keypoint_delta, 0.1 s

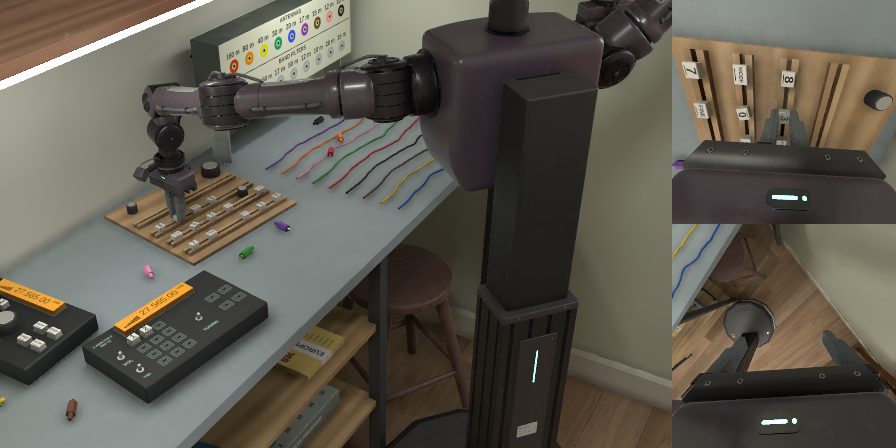R 586 709 1843, 0 100 0, 95 0 31, 110. L -392 1002 1653, 0 100 0, -76 0 65, 15. Base. Camera 1038, -1 53 85, 100 3 0

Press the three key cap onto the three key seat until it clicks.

R500500500500500500500500500 L500485499512500491489501510 B500500500
